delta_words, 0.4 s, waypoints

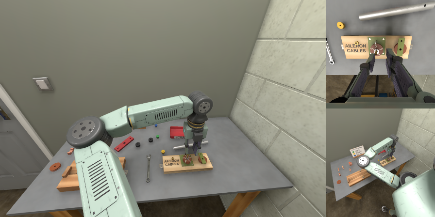R 130 440 367, 1 100 0, 100 -1 8, 26. Base. Camera 548, 0 51 86, 100 0 0

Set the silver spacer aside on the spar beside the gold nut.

R left 13 down 31 tipaway 0 B500500500
